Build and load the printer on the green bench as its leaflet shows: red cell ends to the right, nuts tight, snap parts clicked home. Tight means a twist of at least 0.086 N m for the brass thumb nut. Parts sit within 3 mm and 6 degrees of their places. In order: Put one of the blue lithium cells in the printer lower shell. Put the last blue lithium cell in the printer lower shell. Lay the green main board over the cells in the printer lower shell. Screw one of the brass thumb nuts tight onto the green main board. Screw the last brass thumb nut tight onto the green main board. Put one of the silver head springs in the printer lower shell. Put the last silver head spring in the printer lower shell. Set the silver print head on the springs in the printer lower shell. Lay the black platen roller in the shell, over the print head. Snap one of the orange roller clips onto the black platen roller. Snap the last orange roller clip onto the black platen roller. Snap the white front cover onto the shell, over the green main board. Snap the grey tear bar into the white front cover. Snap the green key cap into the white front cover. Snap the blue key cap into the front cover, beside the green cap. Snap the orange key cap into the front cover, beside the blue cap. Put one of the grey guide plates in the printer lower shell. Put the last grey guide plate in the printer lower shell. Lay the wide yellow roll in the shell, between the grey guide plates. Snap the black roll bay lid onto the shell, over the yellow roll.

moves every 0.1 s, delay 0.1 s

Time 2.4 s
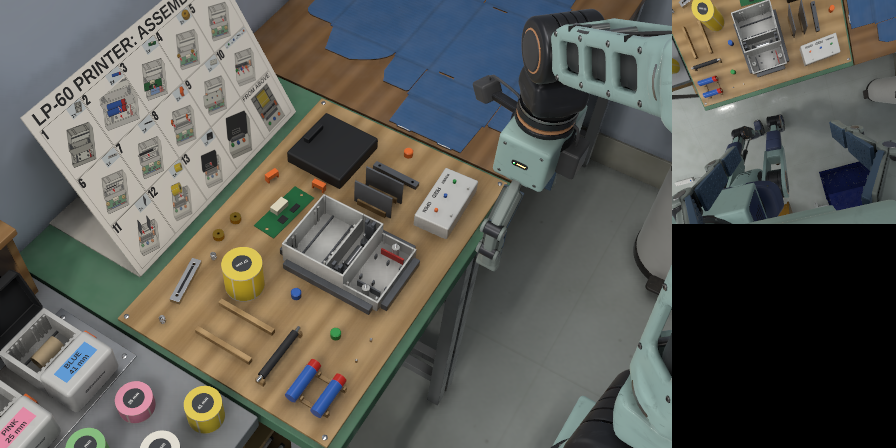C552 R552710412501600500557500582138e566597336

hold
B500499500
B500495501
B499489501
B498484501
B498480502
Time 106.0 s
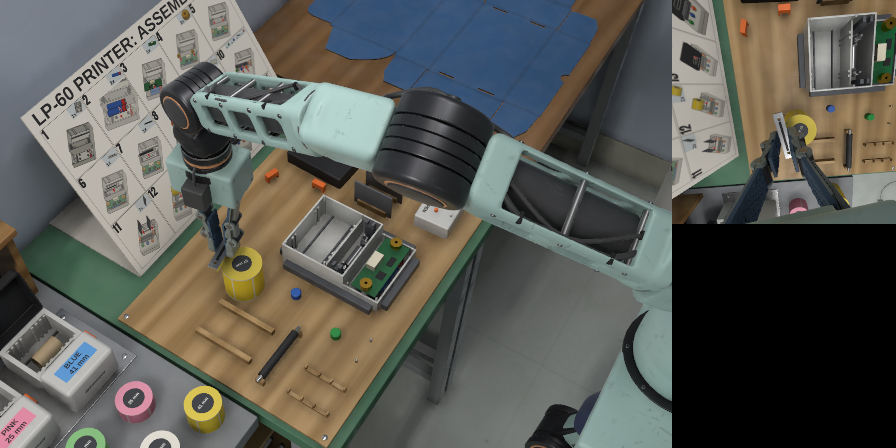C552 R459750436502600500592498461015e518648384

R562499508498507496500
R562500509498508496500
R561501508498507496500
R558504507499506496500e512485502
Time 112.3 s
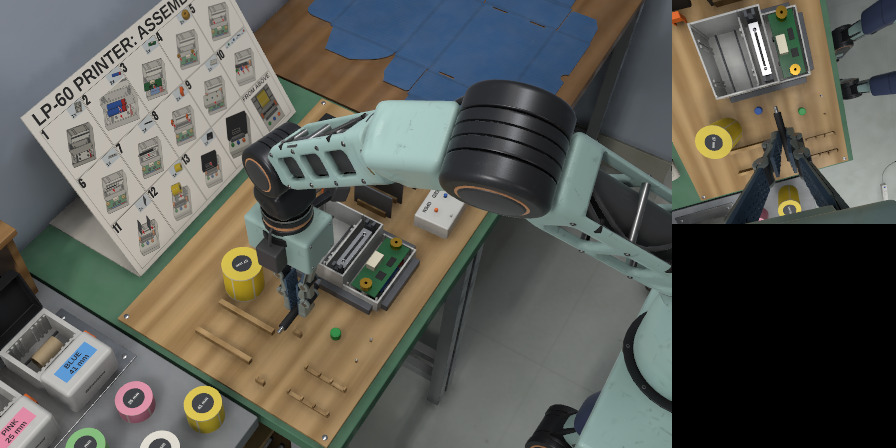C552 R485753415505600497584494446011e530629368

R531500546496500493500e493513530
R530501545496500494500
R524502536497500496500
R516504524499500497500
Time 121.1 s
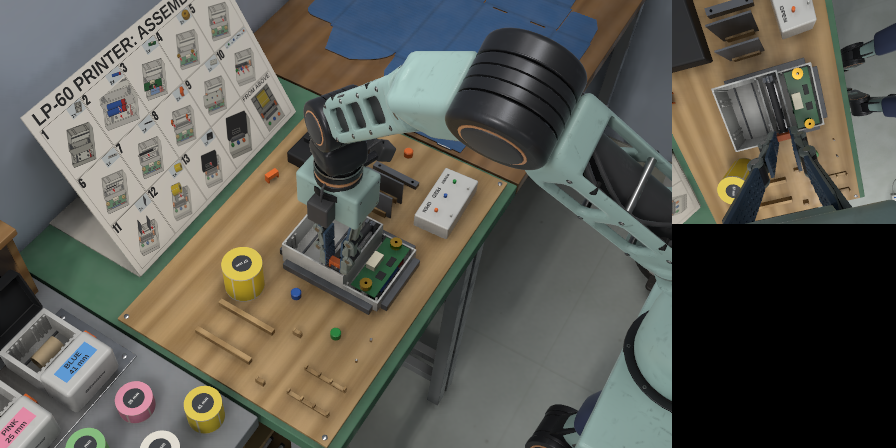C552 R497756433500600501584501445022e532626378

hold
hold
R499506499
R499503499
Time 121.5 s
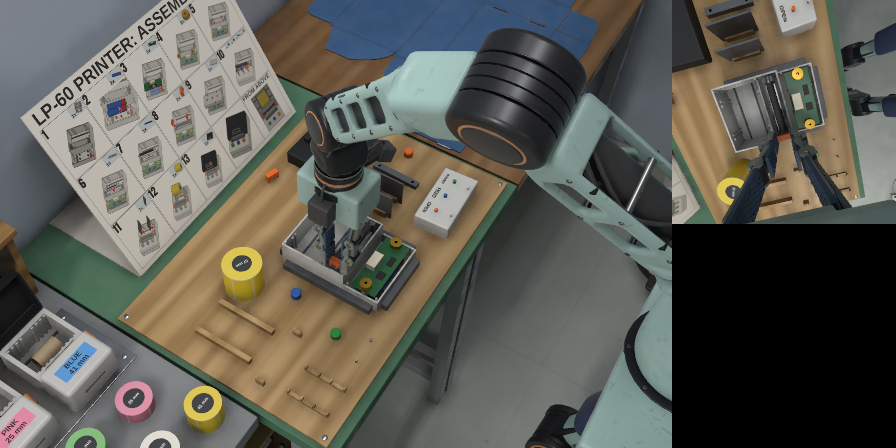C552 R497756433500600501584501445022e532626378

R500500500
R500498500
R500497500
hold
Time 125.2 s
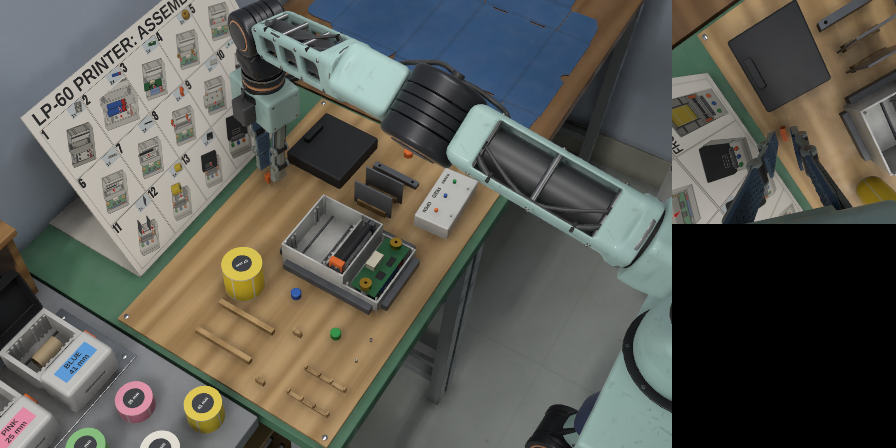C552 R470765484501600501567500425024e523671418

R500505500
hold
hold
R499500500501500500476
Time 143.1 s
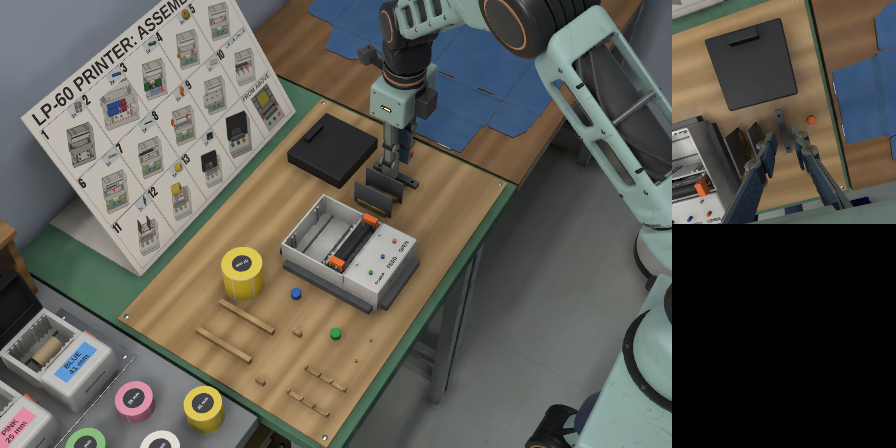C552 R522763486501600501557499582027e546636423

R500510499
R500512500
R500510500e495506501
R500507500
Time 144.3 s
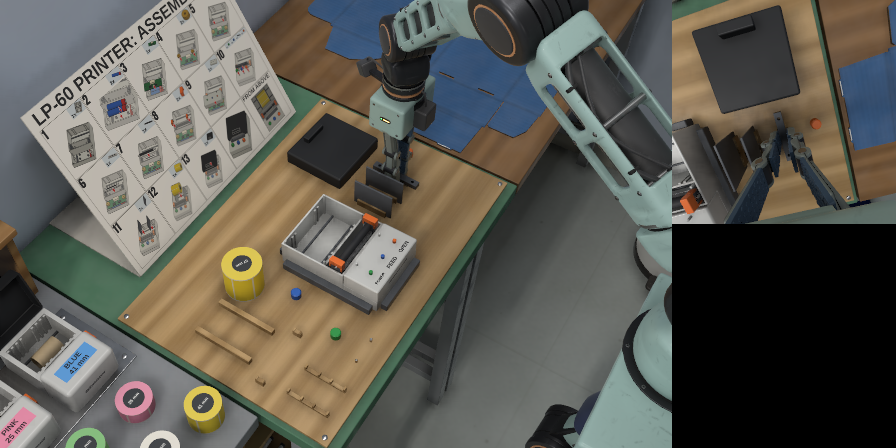C552 R522769486501600500556499583012e544639425

hold
hold
hold
R500491500
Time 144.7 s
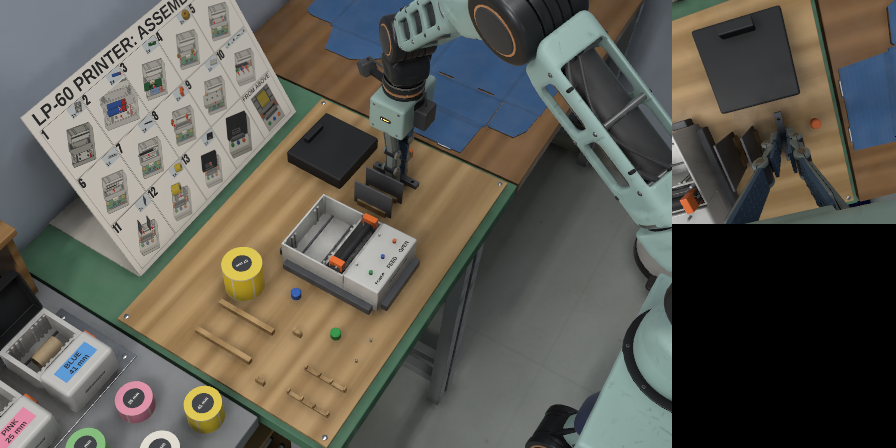C552 R522769486501600501556499583011e544639425

R499479498
R497467492500504500500
R496462484500511500500
R492465472500523500500
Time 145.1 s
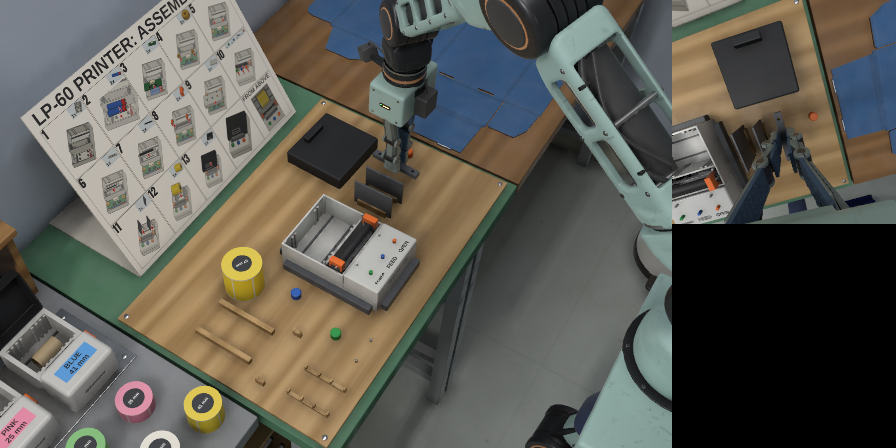C552 R521758483500600501560499580011e546633421

R488474461499535500500
R487485458499542499500
R487493458499544499500
R487498457499545500500e486495462
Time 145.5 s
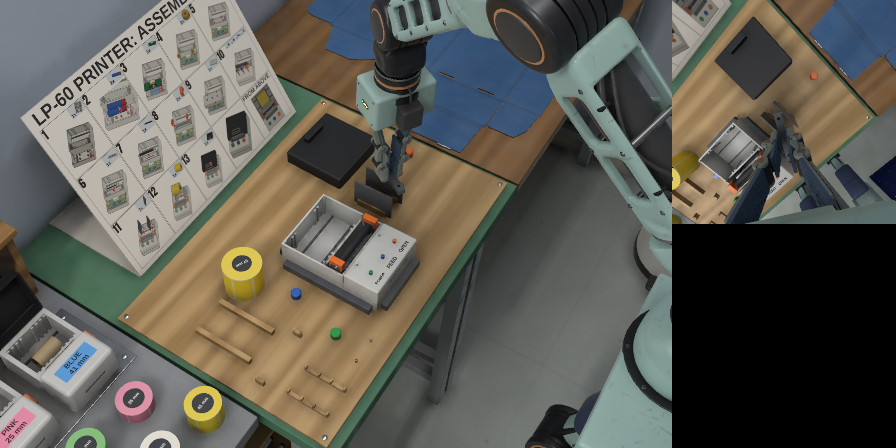C552 R517748467500600501593499536011e544623405

R487500457499545500500
R486502456499545500500
R487504457500541500500
R490509466500531499500
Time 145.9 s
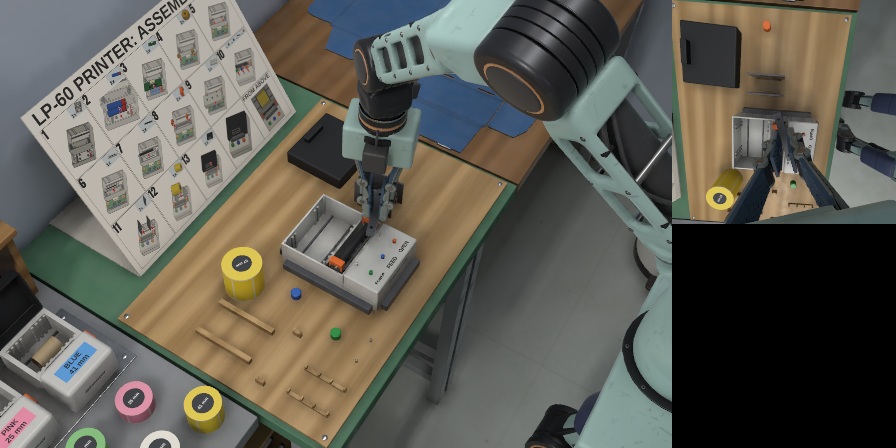C552 R511748447500600501595501470011e540621388

R493513478499521500500
R497510491499510500500
hold
R500500500
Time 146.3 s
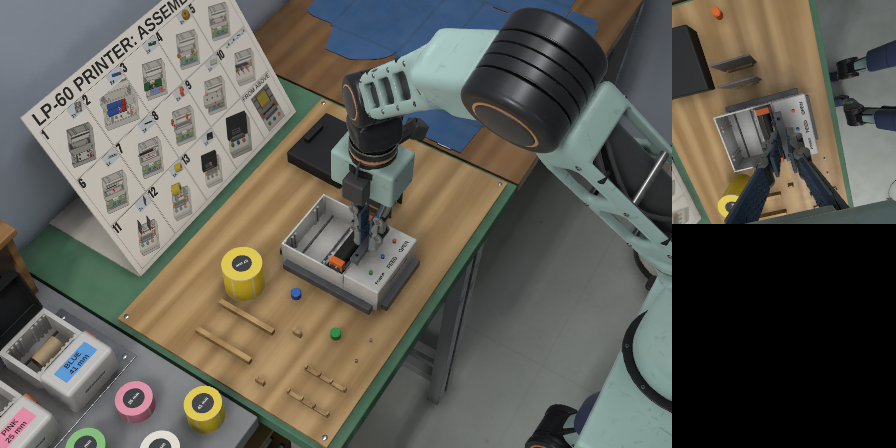C552 R508752439501600501584500446011e536623380

hold
hold
R500503500
R500507500
R500508500500501500500
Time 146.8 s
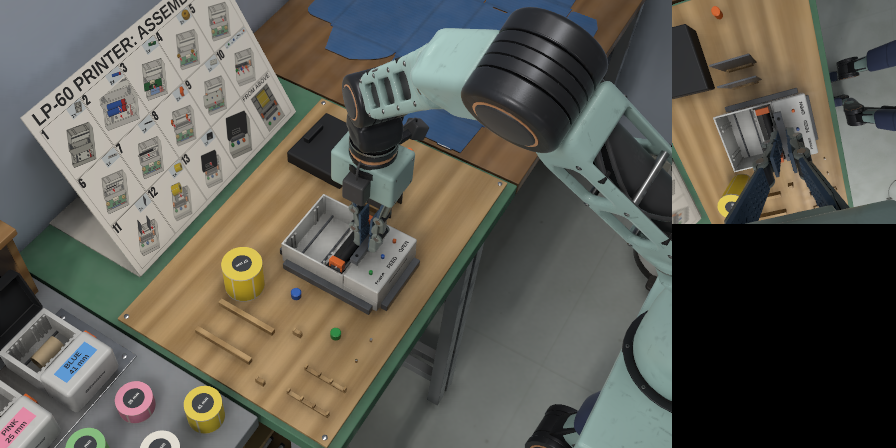C552 R508753439500600501584500446011e536623380

R501506500
R501504500
R500504500
R499506500
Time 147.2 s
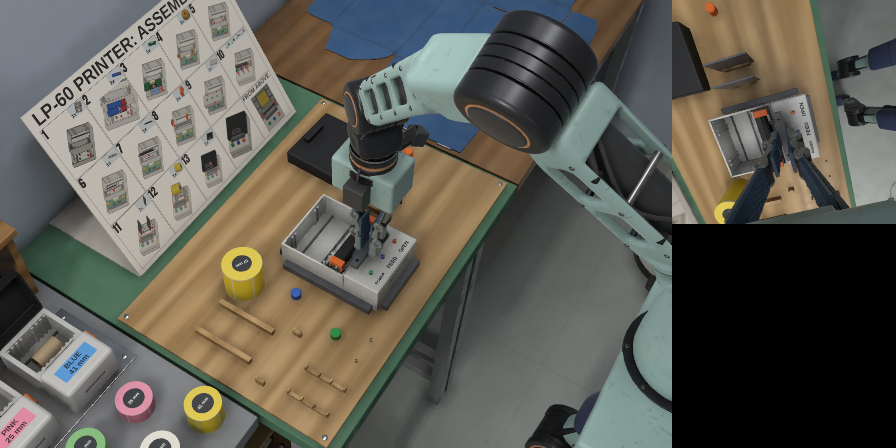C552 R509755439500600501584500445011e535624381

R499508500
R499510500
R499512500
R500511500
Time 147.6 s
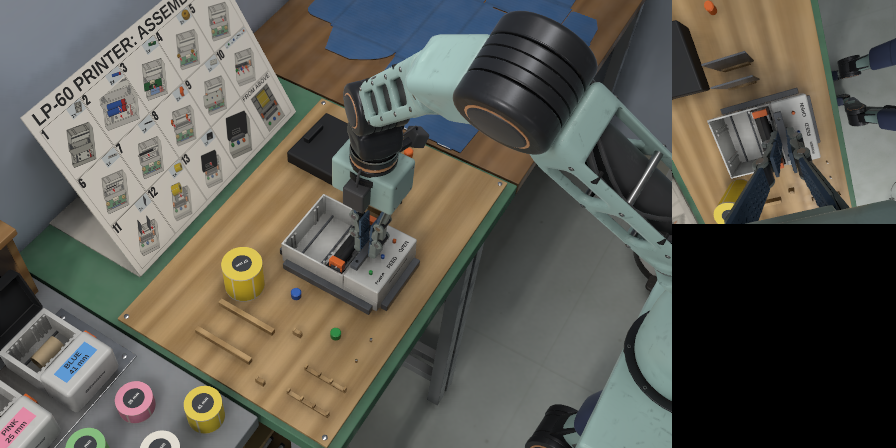C552 R509756439500600501584500445011e534625381

hold
R500507500
R500503500
R500501500
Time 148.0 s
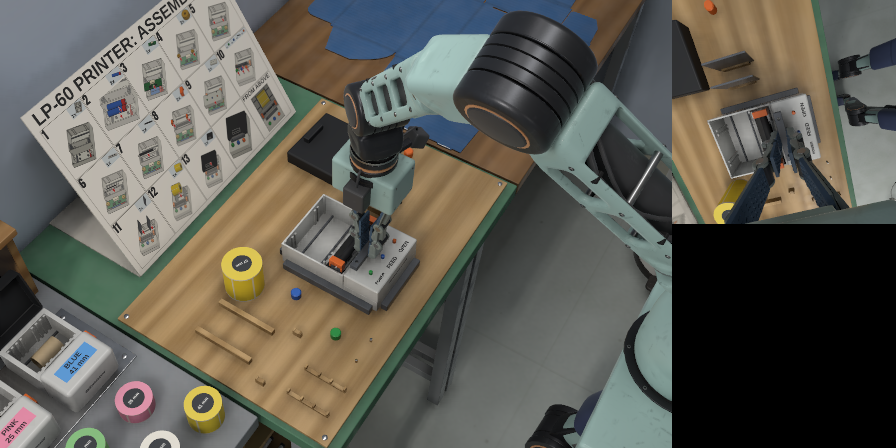C552 R509756439500600501584501445011e534625381

R500499500
R500498500
hold
hold
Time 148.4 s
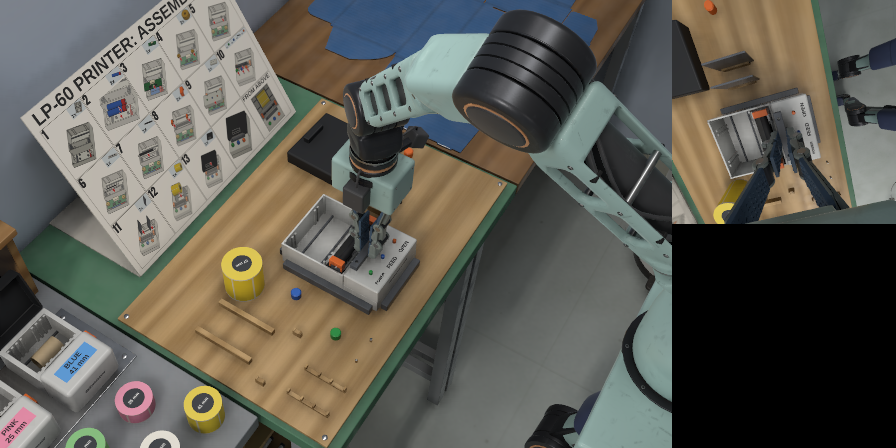C552 R509756439500600501584500445011e535624381

R500500500
R500501500500500500510
R500501500500500500507
hold
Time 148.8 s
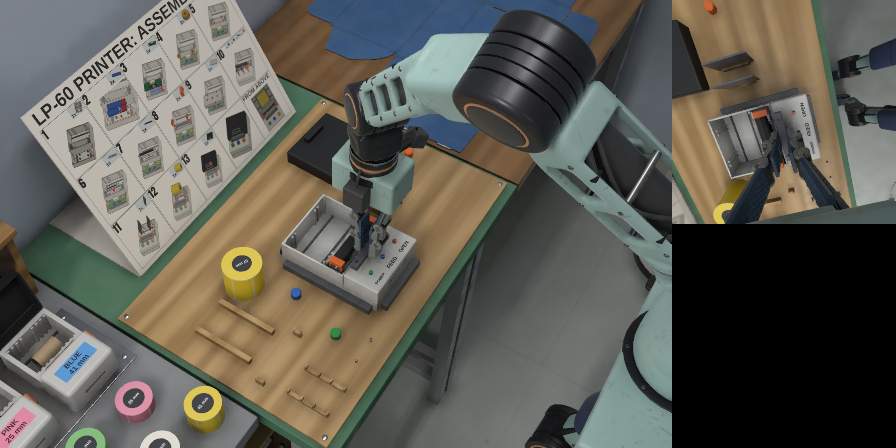C552 R509756439500600501584500445013e535624381

hold
hold
hold
R500490500
R499481497500499500500
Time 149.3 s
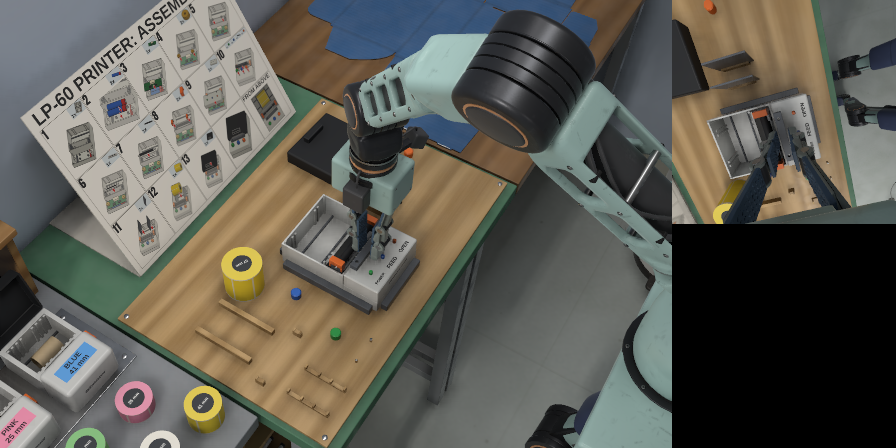C552 R509756439500600501584500445018e535625381

R493479484500493500500
R486482470500485500505
R481491458500476500500
R479501451500470499508e505495478
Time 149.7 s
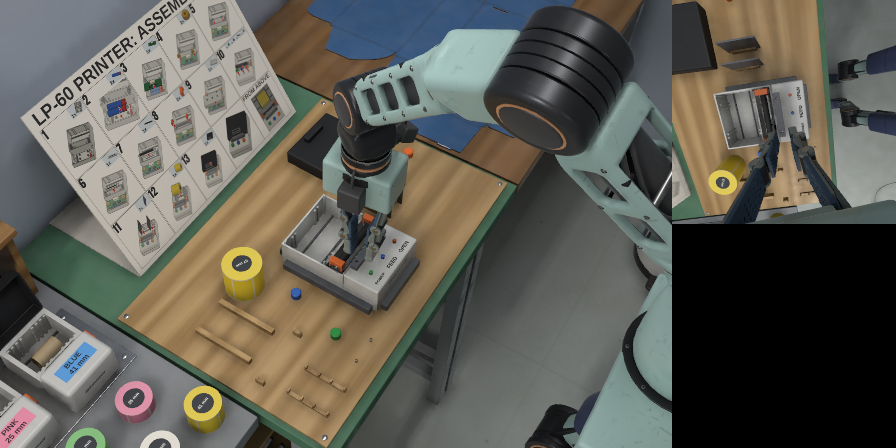C552 R504747430500600501592501460023e540619376

R480517454500468499500e495504484
R482531460500468500500e487511493
R489534476499476500500
R496529490499485500500
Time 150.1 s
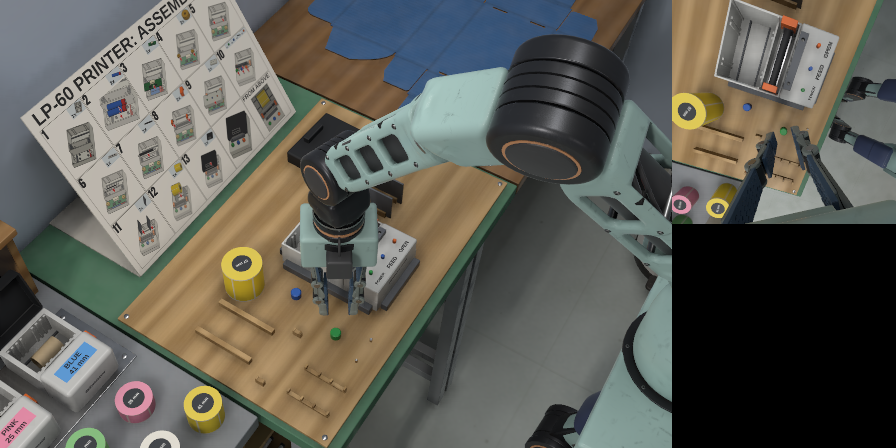C552 R496756411500600501600500506028e539620369

R499517498499493501500
R500505500500498501500
hold
hold
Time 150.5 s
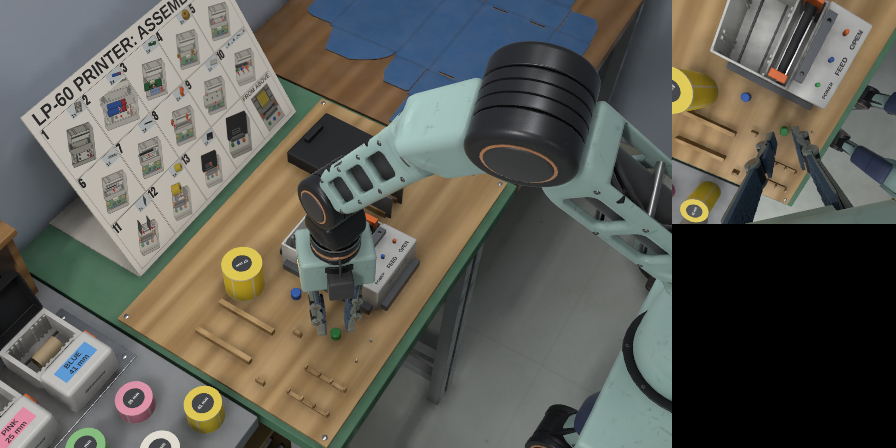C552 R496762410500600501599500516028e535623371

R500506501
R500512500
R500513500
R500510500
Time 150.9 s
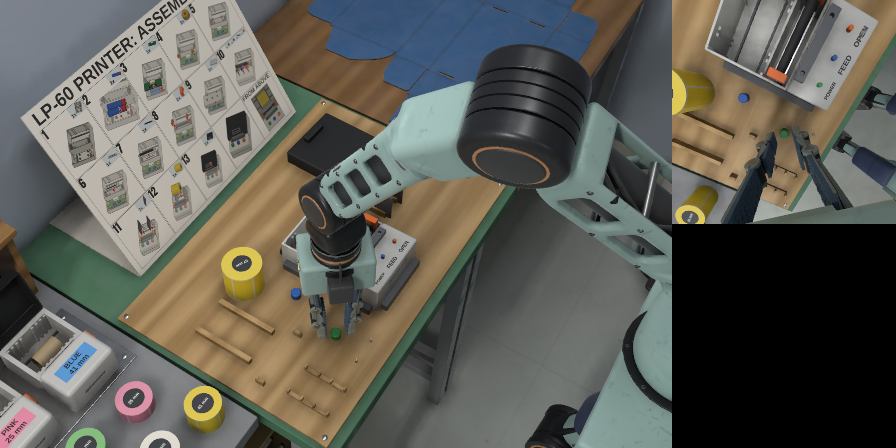C552 R496766410500600501599500515028e533625371

R500507500
R500505500
R500503500
hold
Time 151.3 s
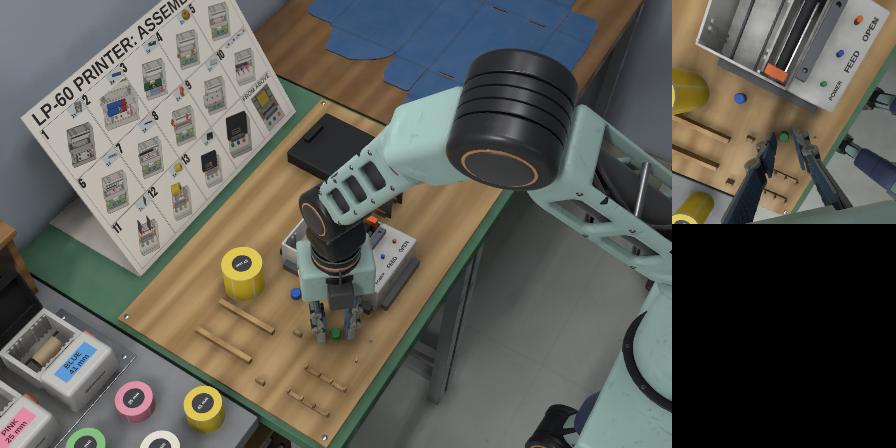C552 R496769410500600501599500515028e532627373

hold
R500500500500500500480
hold
hold
hold
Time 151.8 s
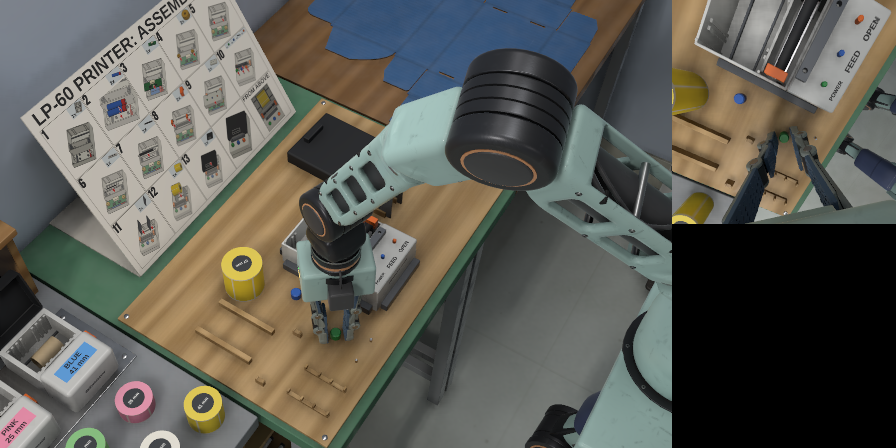C552 R496769410500600501599500515019e531627373

hold
hold
hold
hold
R500491500
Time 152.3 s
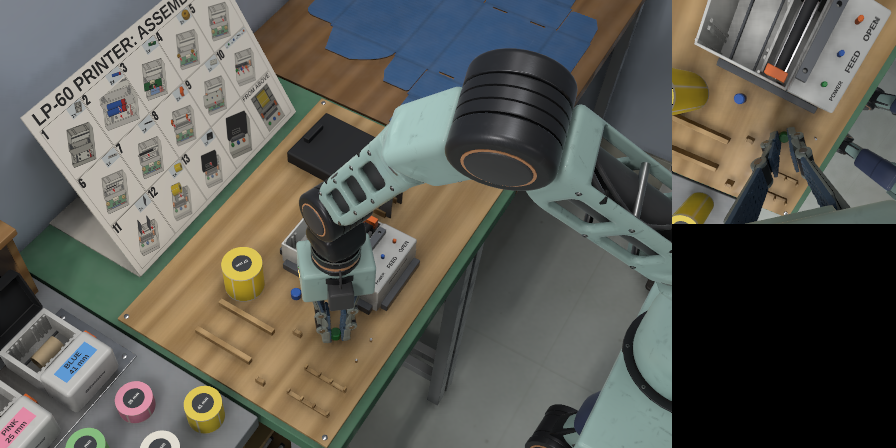C552 R496769410500600501599500515014e531627373

R501481501500499500500
R504472504500494500500
R506467509500487500500
R511470516500476500500
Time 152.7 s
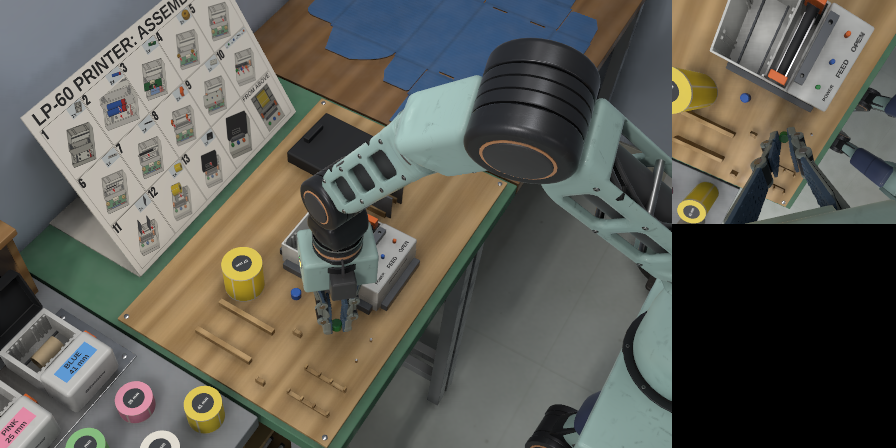C552 R497761411500600501598500519014e536622372

R517479524500466499500
R520489529500461499500
R521497529500462499500
R517502524500471500500
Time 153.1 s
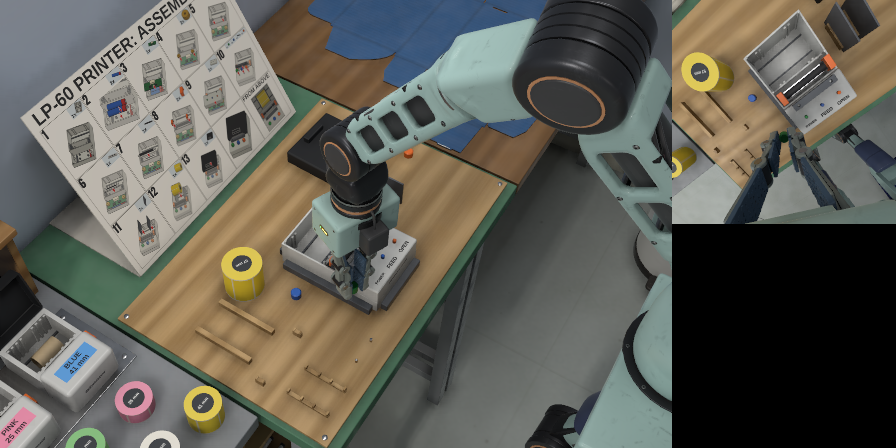C552 R503751421500600501578500562014e545615380

R512504518500481500500
R507502510500490499500
hold
hold
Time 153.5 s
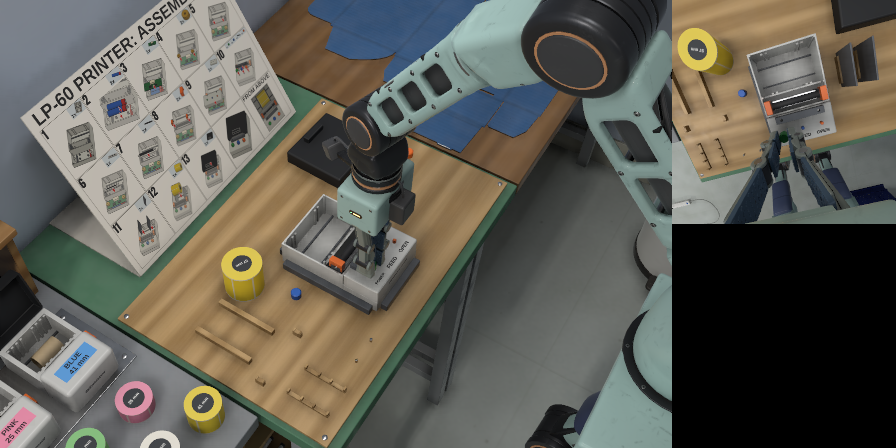C552 R509752429500600500555500584014e548614388

hold
R500504500
R500507500
R500507500
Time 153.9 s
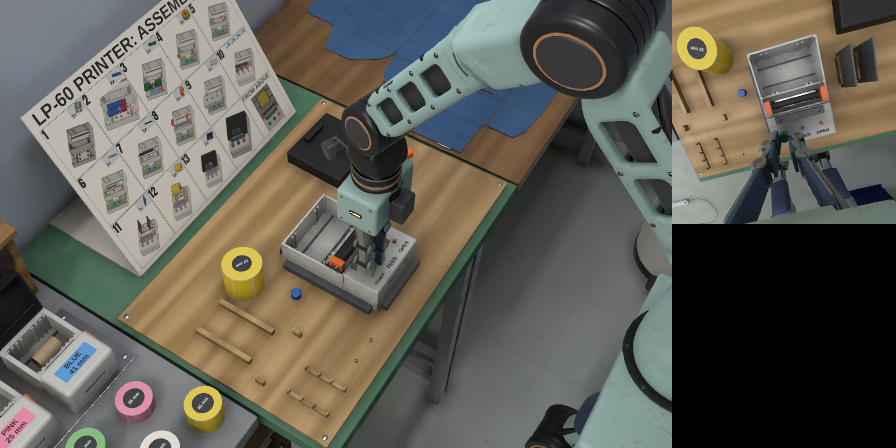C552 R509753429501600501555499584014e547615388

R500506500
R500505500
R500505500
R500505500
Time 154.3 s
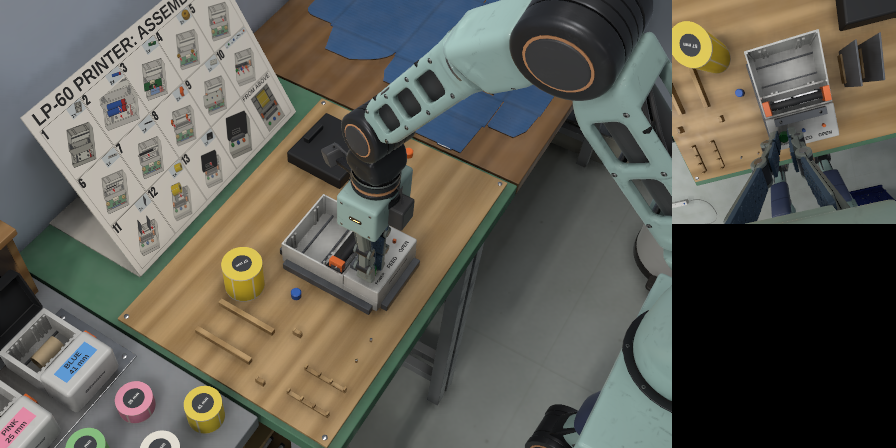C552 R509756429501600501555499584014e546616389

R500506500
R500507500
R500508500500500500500
hold
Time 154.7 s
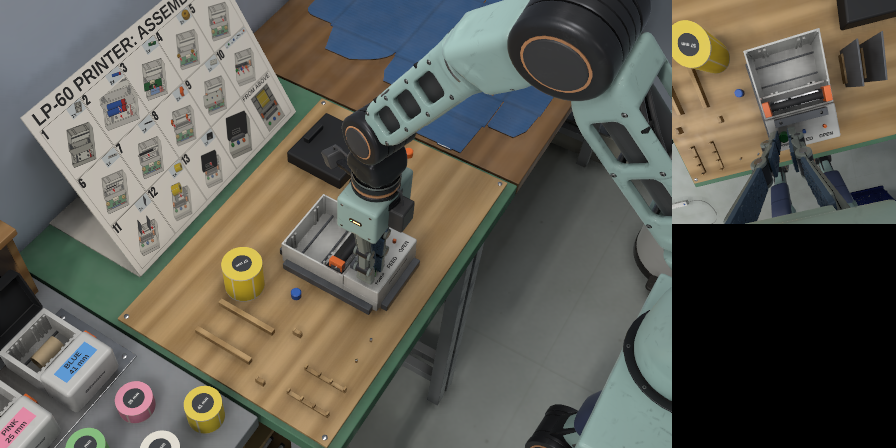C552 R509756429500600501555499584014e545617389

hold
R500505500
R500502500
R500500500
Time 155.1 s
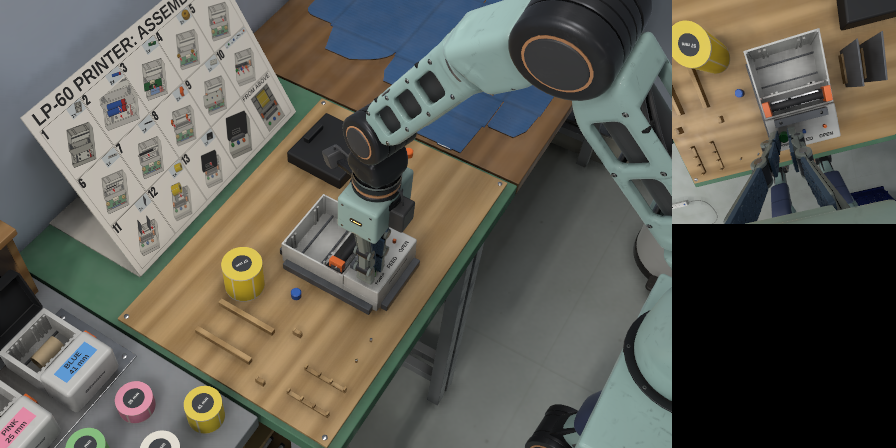C552 R509756429500600501555500584014e545617389

R500498500
hold
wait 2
R500500500
R500501500500500500510
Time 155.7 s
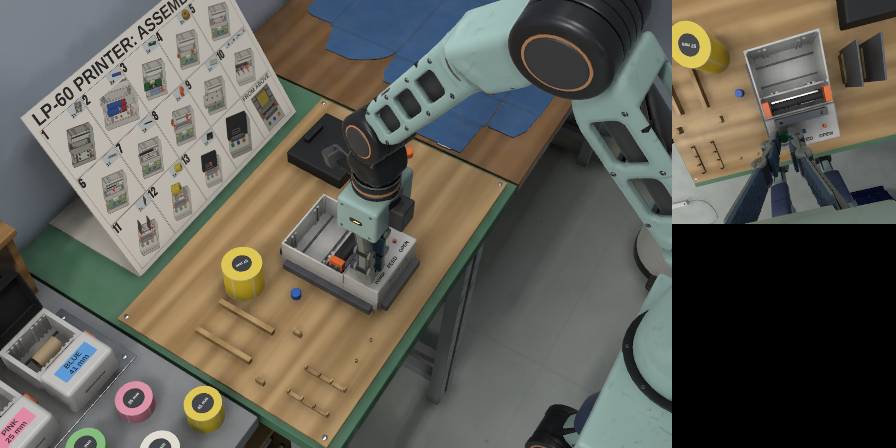C552 R509756429500600500555499584014e546616389

R500500500500500500507
hold
hold
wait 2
R500492500e502497493
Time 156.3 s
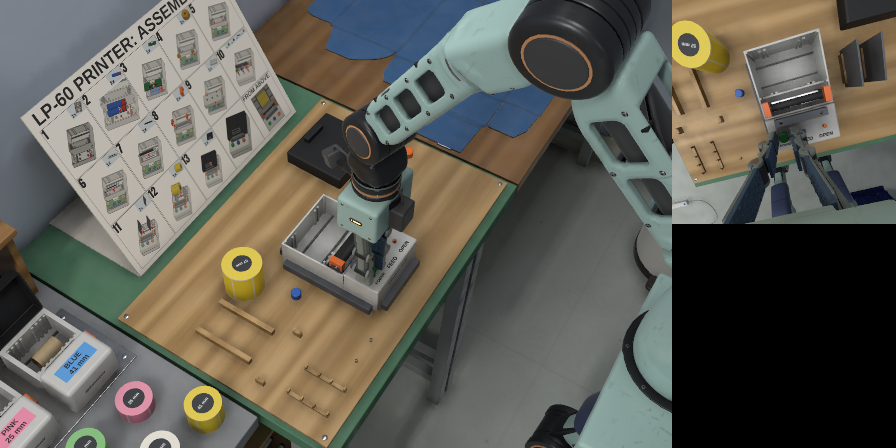C552 R509756429500600500555499584022e546616389

R498482500500499500500
R490475499500493500500
R480475499500486500503
R468485499500475500500
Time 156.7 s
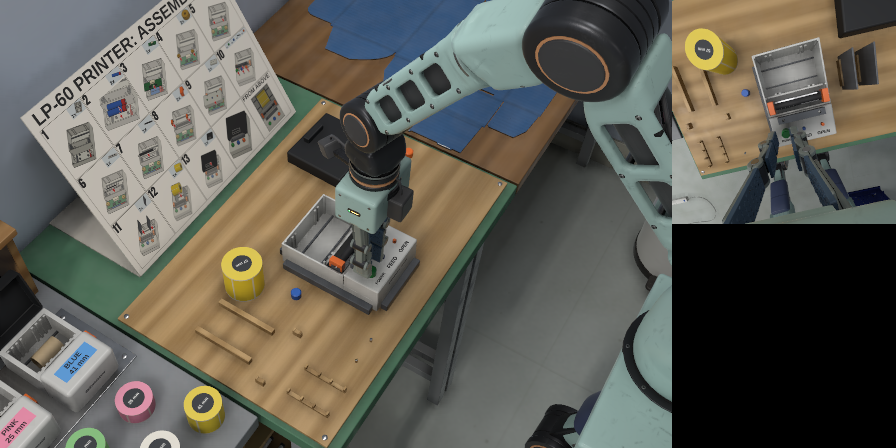C552 R507749429500600500551500586022e548614386

R461496499500465500505
R459506499500460500500
R463514499500459500500
R471525499500459500500
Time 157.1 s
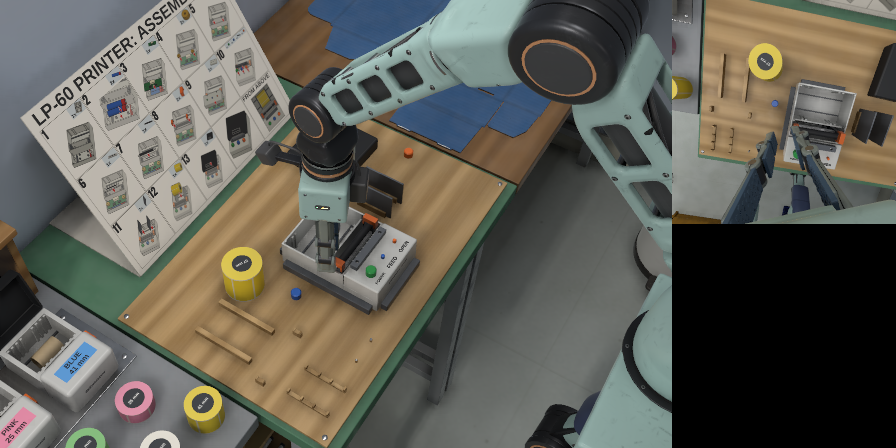C552 R492746428500600500505500600027e544617389

R480533499500462501500
R488532499500471501500
R495525500500480501500
R499514500500490501500
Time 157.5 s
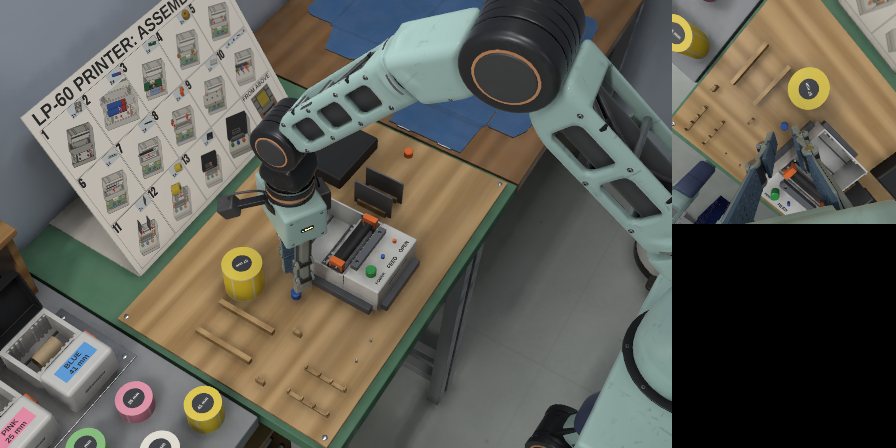C552 R482759427501600500451500587027e536627396

hold
hold
hold
R500506501
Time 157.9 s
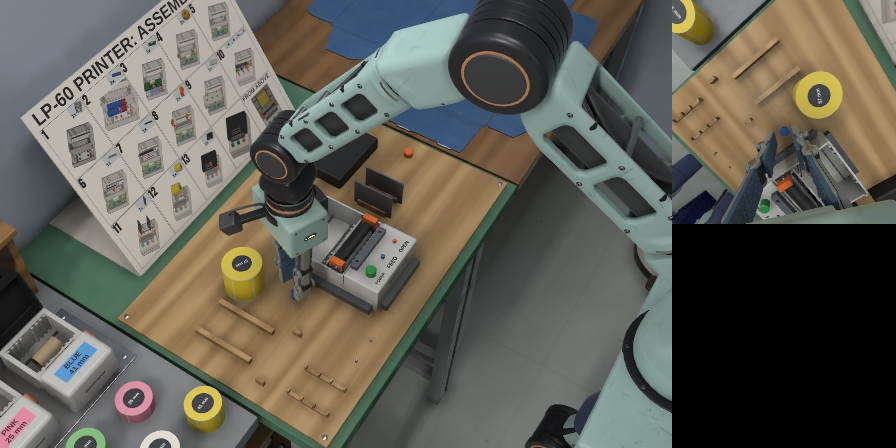C552 R482762427501600500444500583027e535629398

R500512501
R500513500
R500510500
R501508500
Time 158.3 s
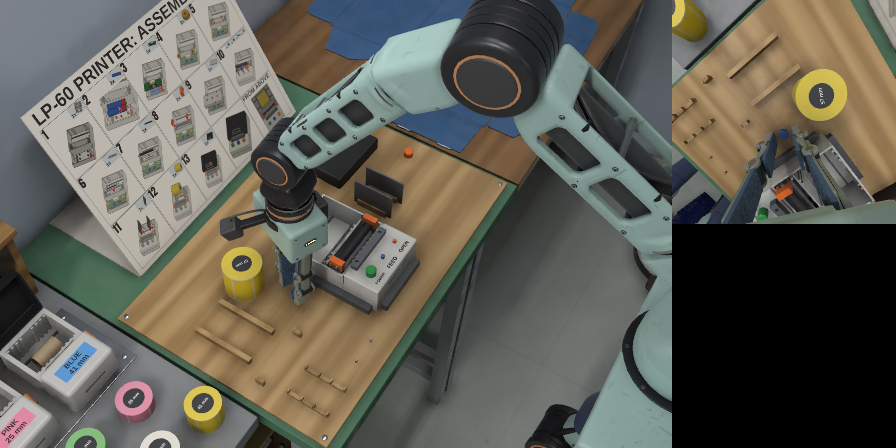C552 R481766427501600500444500583027e533631399

R500505500
R500502500
hold
R500500500501500500481
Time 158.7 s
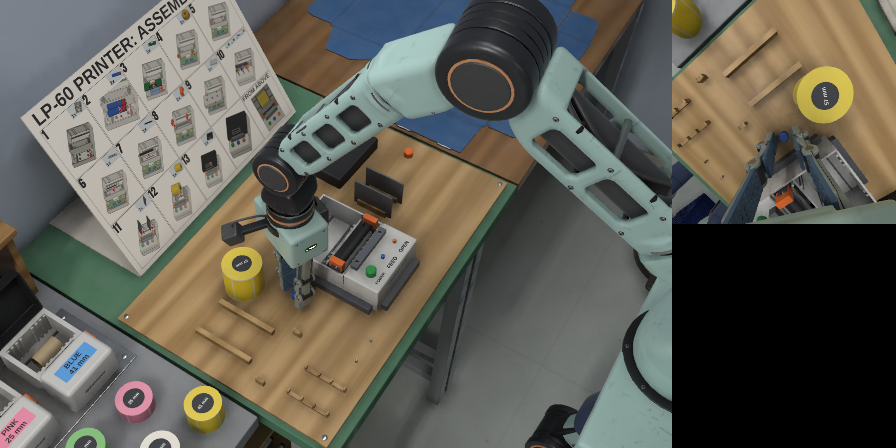C552 R482769427501600500444500583027e532633399

hold
R500500500500500500500
hold
hold
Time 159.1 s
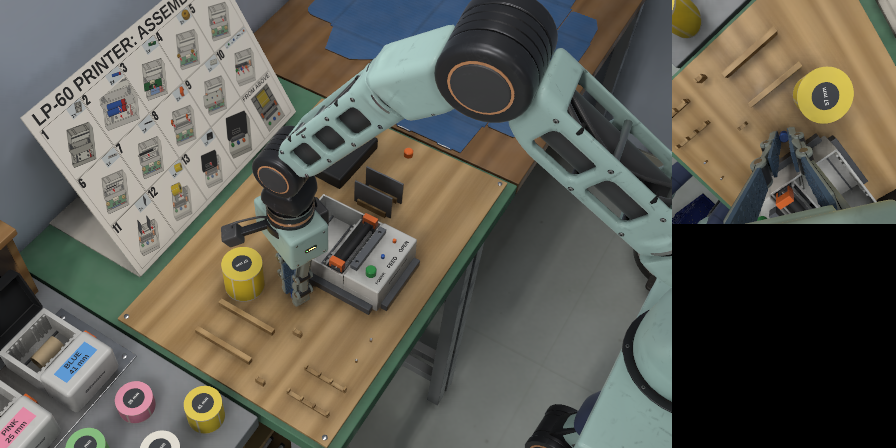C552 R482769427500600501444499583015e532633399

hold
hold
hold
R501492500
R502481500500501500500
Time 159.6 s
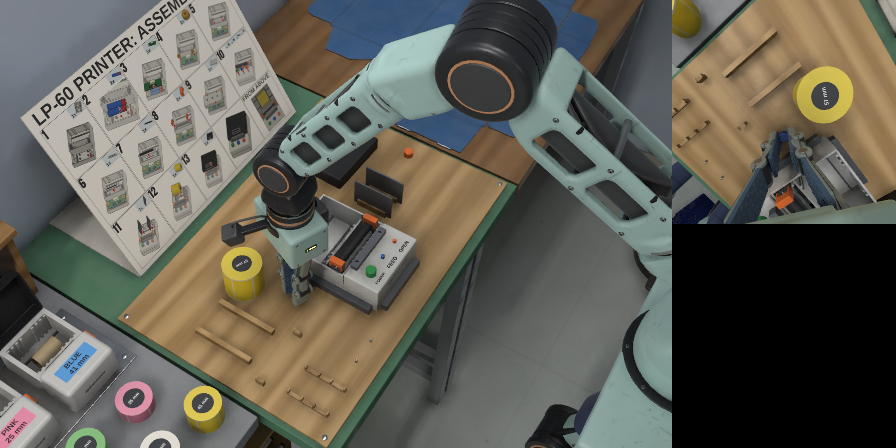C552 R482769427501600501444500583015e532633399

R507469501500505500500
R513464503500512500500
R523467506500524500500e519476486
R531475507499535500500
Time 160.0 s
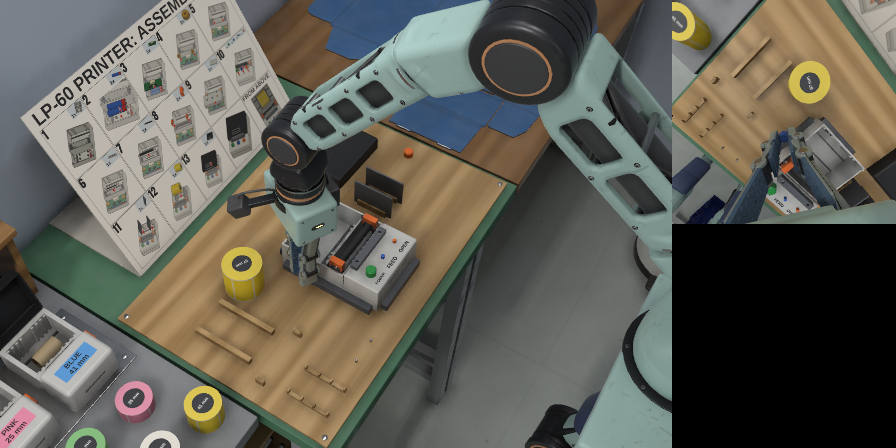C552 R486755429500600501456499590015e539624396

R535486508499541500500
R537494509499542499500
R538499510500540499500
R539502510500539499500
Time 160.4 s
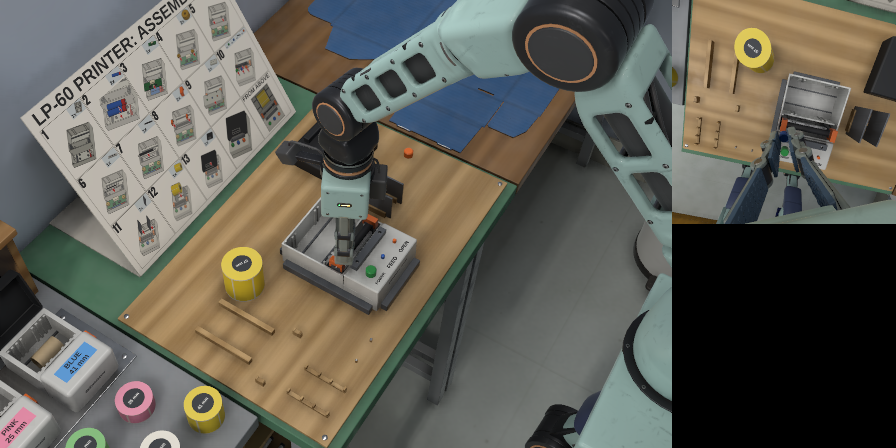C552 R502749433499600501517500599015e547616392

R531506507500530499500
R521509505500520499500
R510506503500509499500
hold
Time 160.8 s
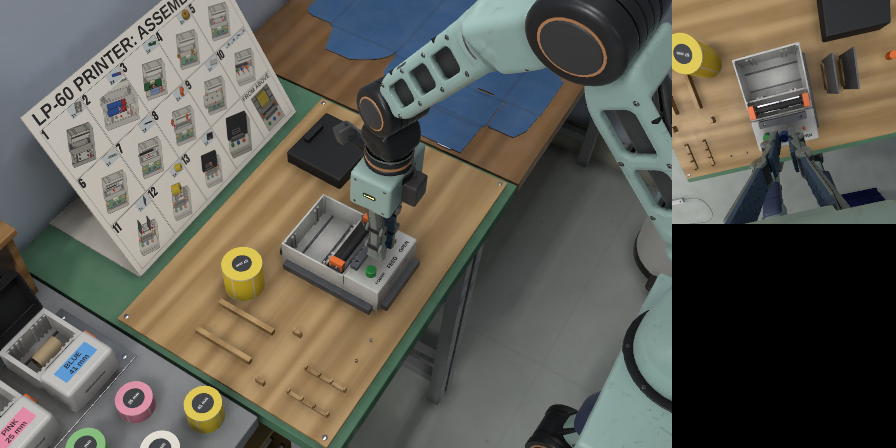C552 R514752436500600501554499584015e549614391

R500500500500500500500
hold
R500501500
R500503500
R499506500
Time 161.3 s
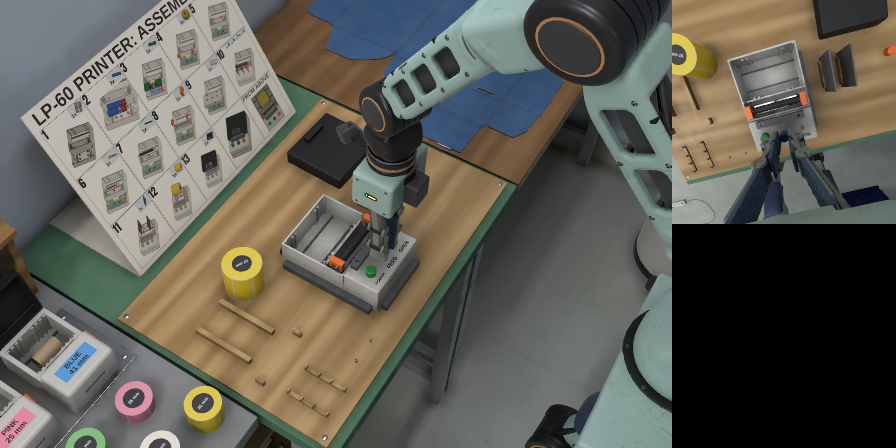C552 R514752436500600501555499584015e549614391

R499507500
R500506501
R500505501
R500505500
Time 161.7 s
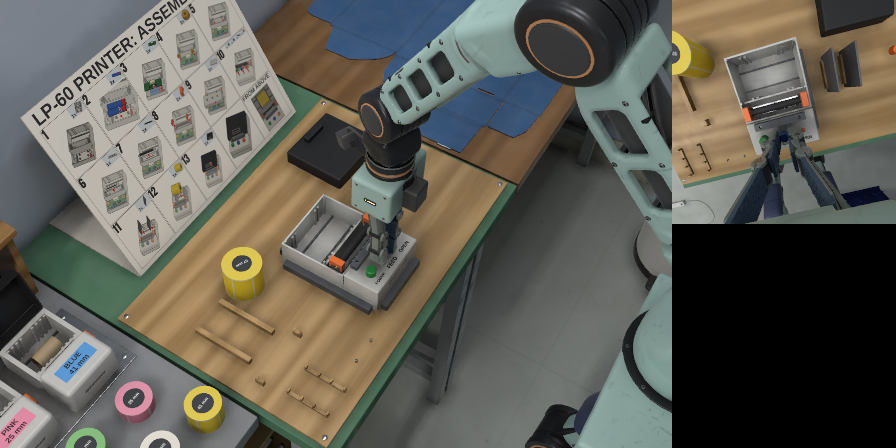C552 R514755436500600500554499584015e548616393

R500505500
R500506500
R500508500
R500508500
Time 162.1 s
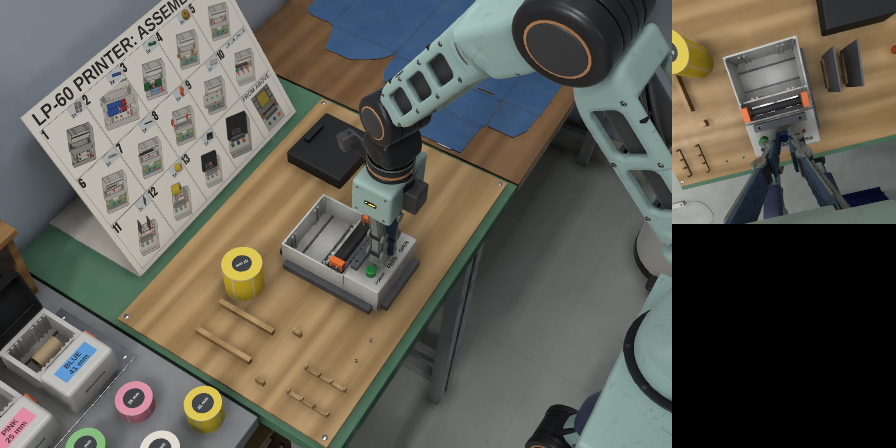C552 R514756436500600501554499584015e547616393

hold
hold
R500505500
R500502500
R500500500
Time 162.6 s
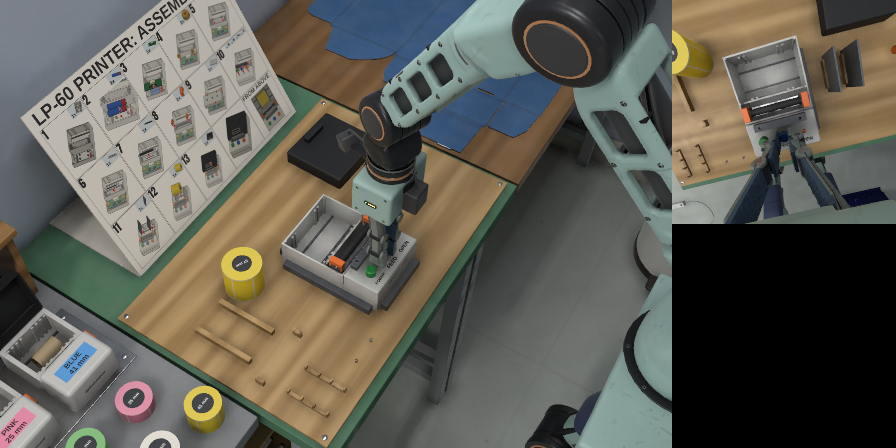C552 R514756436500600501554499584015e547617393

R500498500
hold
hold
R500498500
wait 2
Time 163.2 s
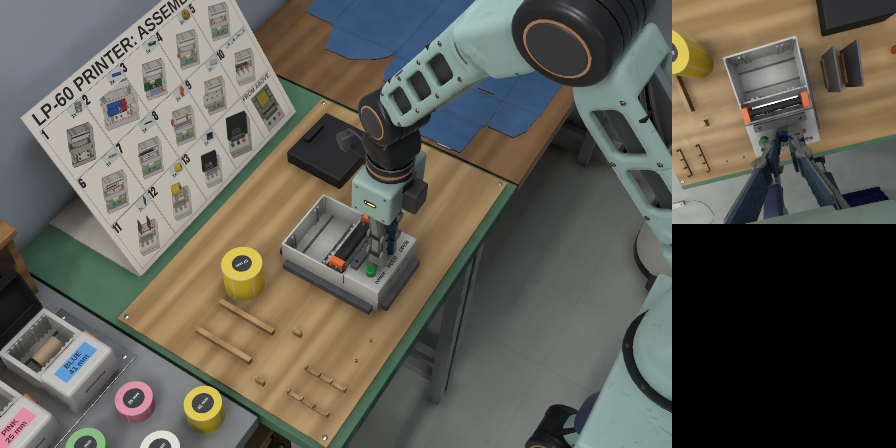C552 R514756436500600501554499584015e547616393

R500500500
R500501500500500500510
R500501500500500500507
hold
hold
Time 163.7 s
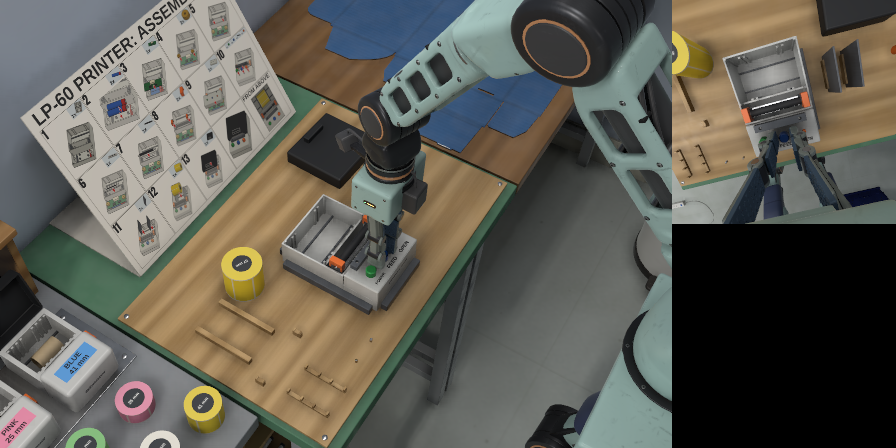C552 R514756436500600501554499584024e547616393

hold
hold
R500491500
R501482502
R503476510
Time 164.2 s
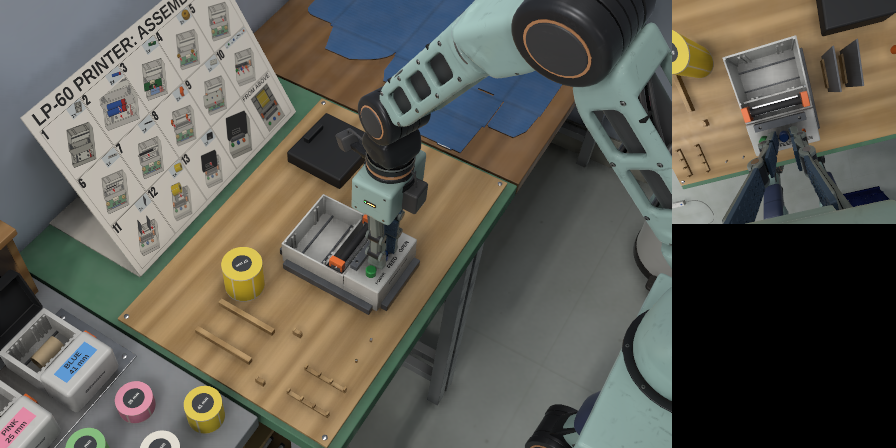C552 R514755436500600500554499584022e548616393

R505475521e510494499
R508484536500499500500
R511494548500499500503
R513500554500499500500
